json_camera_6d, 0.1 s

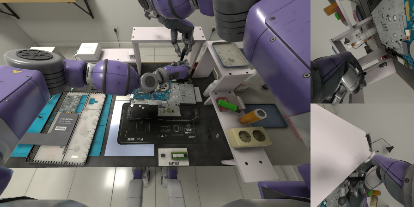R 118 -218 445, 21 84 49, 94 -31 14, 10, tips 15 34 124, 24 60 126, 6 59 124, -10 43 56. L 125 -196 499, 29 -78 56, -96 -23 17, 0, tips 17 -37 107, 19 -55 108, 7 -43 68, -10 -40 60. Base. Head 0 63. Camera 499, 0 -46 -89
{"right": {"position": [0.118, -0.218, 0.445], "rotation": [-0.274, -0.435, 0.858, 0.939, -0.314, 0.141], "gripper": 0.010, "thumb": [0.015, 0.034, 0.124], "index": [0.024, 0.060, 0.126], "middle": [0.006, 0.059, 0.124], "ring": [-0.010, 0.043, 0.056]}, "left": {"position": [0.125, -0.196, 0.499], "rotation": [0.006, 0.582, 0.813, -0.957, -0.232, 0.174], "gripper": 0.000, "thumb": [0.017, -0.037, 0.107], "index": [0.019, -0.055, 0.108], "middle": [0.007, -0.043, 0.068], "ring": [-0.010, -0.040, 0.060]}, "base": [0.000, 0.000, 0.000], "head": [-0.001, 1.099]}

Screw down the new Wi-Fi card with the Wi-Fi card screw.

{"right": {"position": [0.118, -0.219, 0.444], "rotation": [-0.341, -0.403, 0.849, 0.905, -0.384, 0.181], "gripper": 0.013, "thumb": [0.015, 0.034, 0.124], "index": [0.024, 0.063, 0.125], "middle": [0.006, 0.061, 0.124], "ring": [-0.010, 0.042, 0.056]}, "left": {"position": [0.125, -0.194, 0.502], "rotation": [0.006, 0.589, 0.808, -0.957, -0.231, 0.176], "gripper": 0.000, "thumb": [0.022, -0.065, 0.084], "index": [0.026, -0.028, 0.084], "middle": [0.007, -0.043, 0.065], "ring": [-0.010, -0.041, 0.057]}, "base": [0.000, 0.000, 0.000], "head": [-0.002, 1.097]}
